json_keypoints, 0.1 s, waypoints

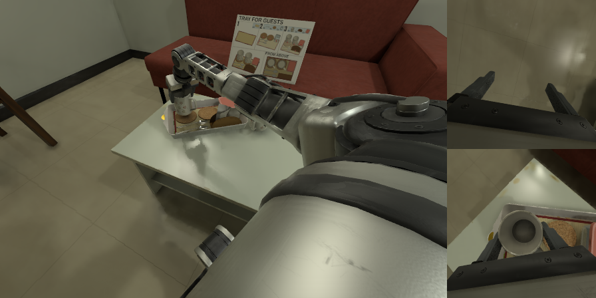R 675 -389 111, 46 -10 -88, -20 -98 0, 76. L 350 685 208, 25 8 -97, 34 -94 1, 107. Base. Head -45 48. Camera 96 -56 501, 47 -47 -74, -71 -71 0
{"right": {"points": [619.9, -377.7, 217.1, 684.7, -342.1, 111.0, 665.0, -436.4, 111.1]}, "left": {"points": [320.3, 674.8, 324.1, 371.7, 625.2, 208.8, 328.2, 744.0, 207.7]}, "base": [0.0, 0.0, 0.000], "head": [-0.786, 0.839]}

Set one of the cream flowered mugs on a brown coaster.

{"right": {"points": [619.8, -378.7, 197.1, 683.0, -346.4, 91.1, 666.6, -432.0, 91.0]}, "left": {"points": [320.0, 674.6, 324.2, 371.1, 626.1, 208.3, 327.5, 744.9, 208.3]}, "base": [0.0, 0.0, 0.001], "head": [-0.784, 0.839]}
